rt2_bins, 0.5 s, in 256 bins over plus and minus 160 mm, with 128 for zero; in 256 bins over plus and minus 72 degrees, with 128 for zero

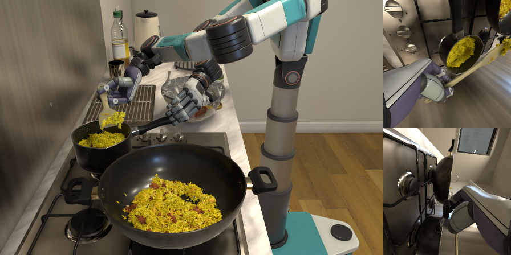R 420 372 1035, 77 37 -52, -31 93 21, 20, tips 15 31 122, 21 66 123, 4 67 123, -12 63 120, -28 66 108. L 624 334 1094, 82 57 7, 2 -14 99, 3, tips 15 -39 122, 23 -58 122, 7 -55 122, -8 -29 64, -17 -31 56. Camera 373 1307 1514, -1 -88 -48, -100 1 0

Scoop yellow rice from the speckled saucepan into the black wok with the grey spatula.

0 128 128 128 128 128 128 239 129 128 127 128 128 128 128 128 128 128 128 128 128 128 128 109 188 133 127 127 150 255 127 129 128 128 128 128 128 128 128 128 128 128 128 128 128
